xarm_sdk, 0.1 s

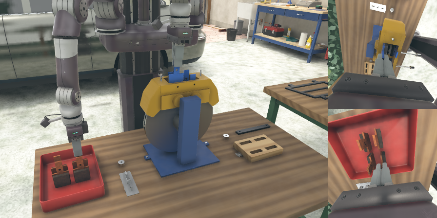R 374 -400 805, 1 -1 -100, -100 -2 -1, 5. L 397 -25 1109, 4 -3 -100, -100 -1 -4, 5. Base. Camera 1196 -398 1377, -82 33 -46, 37 93 1
right.set_servo_cartesian([374.5, -400.2, 805.2, -179.5, -0.4, -89.1])
right.set_gripper_position(43)
left.set_servo_cartesian([397.4, -25.4, 1108.7, -178.0, -1.8, -89.4])
left.set_gripper_position(44)
base.move(0.0, 0.0, 0.0)

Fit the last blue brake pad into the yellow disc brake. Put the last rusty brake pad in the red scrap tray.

right.set_servo_cartesian([375.1, -401.0, 798.3, -179.5, -0.4, -89.1])
right.set_gripper_position(0)
left.set_servo_cartesian([398.5, -26.5, 1095.7, -178.1, -2.3, -89.4])
left.set_gripper_position(0)
base.move(0.0, -0.1, 0.0)
